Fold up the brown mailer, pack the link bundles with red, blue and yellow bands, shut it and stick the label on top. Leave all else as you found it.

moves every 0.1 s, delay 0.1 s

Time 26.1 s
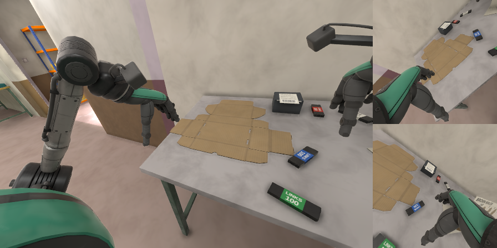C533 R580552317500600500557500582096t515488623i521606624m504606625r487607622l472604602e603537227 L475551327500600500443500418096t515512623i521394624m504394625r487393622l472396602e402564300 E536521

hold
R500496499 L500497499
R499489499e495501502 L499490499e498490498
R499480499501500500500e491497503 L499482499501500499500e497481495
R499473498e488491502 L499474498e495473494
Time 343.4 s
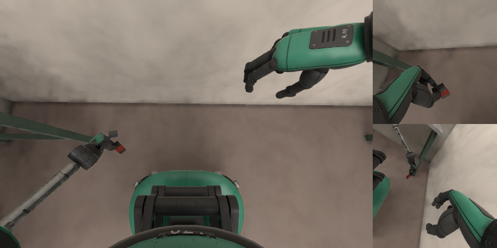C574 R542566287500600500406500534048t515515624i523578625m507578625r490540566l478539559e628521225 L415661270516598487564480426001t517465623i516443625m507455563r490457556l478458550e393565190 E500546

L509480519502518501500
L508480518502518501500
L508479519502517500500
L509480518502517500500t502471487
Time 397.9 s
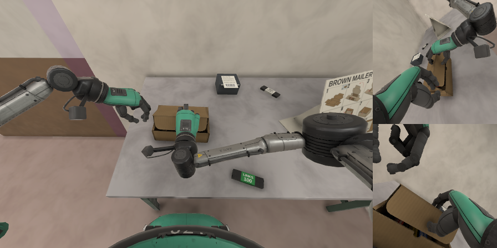C551 R498604337503573568504432573039t515520624i523573625m506574625r490541564l479540558e578564291 L458590326505600504408506462014t516465622i523435624m506438624r490460565l479461559e380557254 E500546

R500515496511500499500e490509499 Lr500500501
R500510498507500499500t501506500i500496500m500497500r500500499l500500499e493506499
R500505500i500496499r500501499l500500499e496503499
R501502501501501500500r500501498l500500499 L500500500
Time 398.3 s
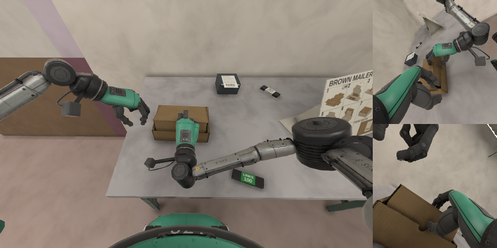C551 R498608335504564577503423564037t515521624i523573625m506573625r490541563l479540557e575568290 L457589323500600500406500465023t515472624i524434626m506434625r490460566l479461559e381556255 E500546

Rm500497499l500500499
R500501501500500500500r500501498l500501498
Rt500504499r500501498
Rt500503500i500498500m500499500
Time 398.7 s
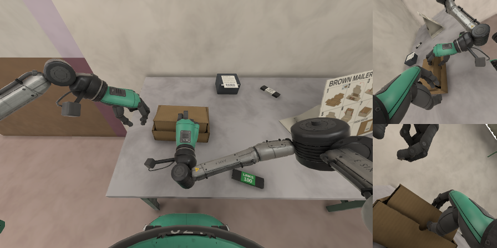C551 R498608335504563577503423563037t515521624i524572625m506573625r490542561l478540555e574568290 L457589323500600500406500465024t515472624i524434626m506434625r490460566l479461559e381556255 E500546

Rt500502500 L501500501
Rt500501500i500499500r500499501l501499501
Rm499500500r500499502
Rt501500500r500499502l500499502 L500500500500501500500
Rr500500502l500500502
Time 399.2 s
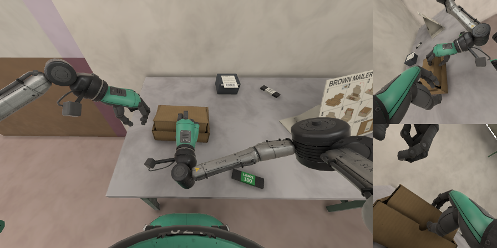C551 R498608335504564577503423563039t515520624i524573625m506573625r490541561l479540556e574568290 L457589323500600500406500465024t515472624i524434626m506434625r490460566l479461559e381556255 E500546

Rm501500500r500500502l500500502
hold
R500502501498500500500i500499500m500499500
R500503500496500500500t499500500i499500500m499500500r500500499l500500499
R499504499493500501500t500499500i500501500m499501500
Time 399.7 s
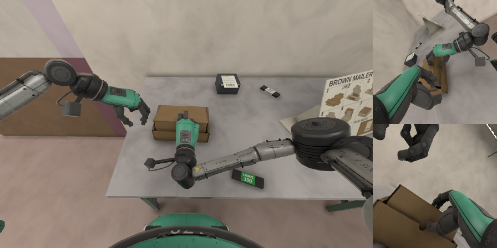C551 R498609335504565576503424565039t515519624i524573625m506573625r491541563l479540557e575568290 L457589323500600500406500466024t515472624i524434626m506434625r490460566l479461559e381556255 E500546

R499505498492500501500t500498500i500502500m500502500
R499505497490500500500t500496500i500502500m500502500
R499503496486500500500t500494500i500502500m500503500
R499503495482500501500t500486501i500508500m500508500r500500501l500500501e506495501
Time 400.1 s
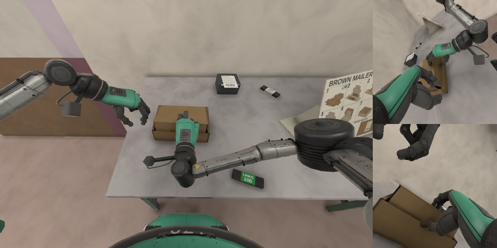C551 R497610334504572570504430572040t515522624i524576625m506576625r491541562l478540556e576568289 L457589323500600500406500466024t515472624i524434626m506434625r490460566l479461559e381556255 E500546

R499503493481500501500t500487500i500509500m500509500r500500502l500500502e507494501
R499505493482500501500t500494500i500508500m501508500
R499510494483499501500t500499500r499500502
R500514496486499501500l501500501
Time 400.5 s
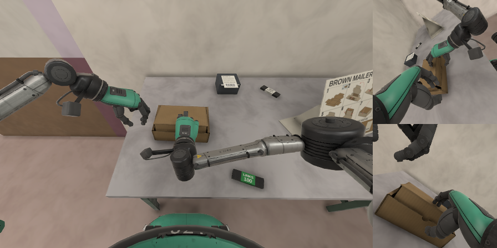C551 R497612331503587550505450586064t515508624i523587625m506587625r491541564l478539558e578566289 L457589323500600500406500466024t515472624i524434626m506434625r490460566l479461559e381556255 E500546

R500516497489500500500m500499500
R500514498492500500500i501499500m500497500r500499501
Ri500497500m500496500
Ri500497500m500494500 L500499500
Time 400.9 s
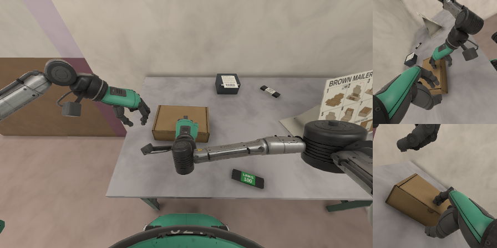C551 R497618329502594535505465594065t515509625i524587625m506590625r490540566l479539559e579568288 L457589323500600500406500466024t515472624i524434626m506434625r490460566l479461559e381556255 E500546

Rm500494500
Ri500498500m500493500
R501494500t500505500i500495500m500494500
R502482499499498500500t500510500i500490500m500489500e505489504
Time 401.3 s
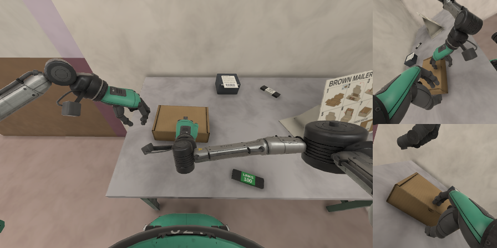C551 R497618329502594535505465594063t515509625i524585625m507588625r490540566l479539559e579568288 L457589323500600500406500466024t515472624i524434626m506434625r490460566l479461559e381556255 E500546

R507472500498494499500t500511500i500488500m500488500
R515470499497489498500t500510500i500488500m500488500
R524474498496482497500t500510500i500495500m500488500
R532478498494475496500t500503500i500495500m500495500
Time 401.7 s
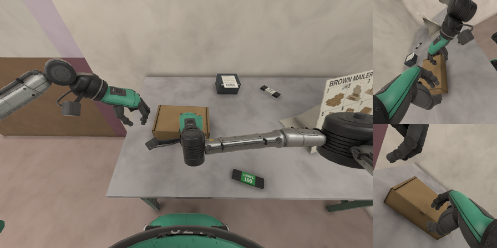C551 R501608328500595531494469595035t515521625i524570626m507572625r490540566l479539559e586562288 L457589323500600500406500466024t515472624i524434626m506434625r490460566l479461559e381556255 E500546

R538481497492470495500t500504500i500496500m500496500e561459467
R540482496492468495500t501504499m500498499e557456460
R540482496492468495500t501512497i499494498m500494498r500501498l500500498
R540483496492468495500t500501500i500499500m500499500r500501500l500500501
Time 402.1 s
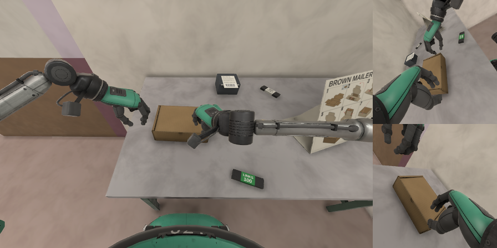C551 R516601327496598521454480586024t515528624i524566625m507566625r490540566l479539559e608546277 L457589323500600500406500466024t515472624i524434626m506434625r490460566l479461559e381556255 E500546

R539482497492468495500i500501501m500501501r500500501
R538483498492469495500i500503501
R538483499492470495500i500501500
R538483498491469495500
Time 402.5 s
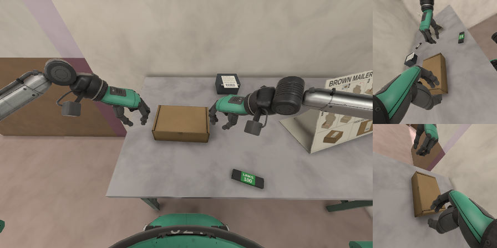C551 R531594325497600509420493560023t515528624i523566626m507566625r490540566l479539560e621535261 L457589323500600500406500466024t515472624i524434626m506434625r490460566l479461559e381556255 E500546

R532484498492473496500
R518491498495483498500
R506497499
hold
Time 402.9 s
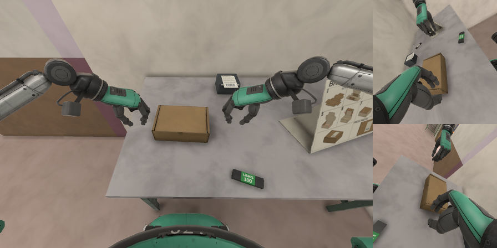C551 R542588323500600500406500534024t515528624i524566625m507566625r490540566l479539560e622532257 L457589323500600500406500466024t515472624i524434626m506434625r490460566l479461559e381556255 E500546

hold
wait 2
R500501500
hold
R500501500
